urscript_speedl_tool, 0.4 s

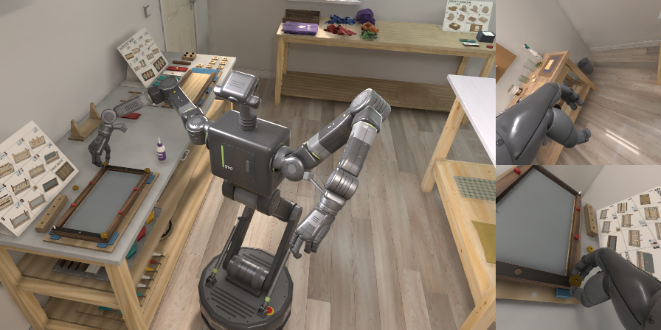R -656 1061 1357, 1 100 1, -49 2 -87, 16, tips 14 32 124, 24 64 125, 6 62 124, -10 40 60, -20 39 55. L 175 848 695, 0 100 0, 75 0 66, 46, tips 15 -16 124, 24 -77 125, 6 -77 125, -10 -40 66, -22 -39 60. Base. Camera 1119, 1 62 79, 100 -1 0

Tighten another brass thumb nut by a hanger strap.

speedl(in_tool([-0.001, 0.001, 0.000, -0.01, -0.01, 1.12]), a=5) # right
rq_move(251) # right
set_thumb([-0.004, -0.029, 0.013]) # right
set_index([0.003, 0.017, 0.007]) # right
set_middle([0.001, 0.014, 0.007]) # right
set_ring([0.000, 0.003, -0.005]) # right
set_little([-0.002, 0.003, -0.006]) # right
speedl(in_tool([-0.001, -0.001, 0.000, 0.00, 0.00, 0.00]), a=5) # left
rq_move(133) # left
set_thumb([0.000, 0.000, 0.000]) # left
set_index([0.000, 0.000, 0.000]) # left
set_middle([0.000, 0.000, 0.000]) # left
set_ring([0.000, 0.000, 0.000]) # left
set_little([0.000, 0.000, 0.000]) # left
set_base([0.000, 0.000, 0.000])
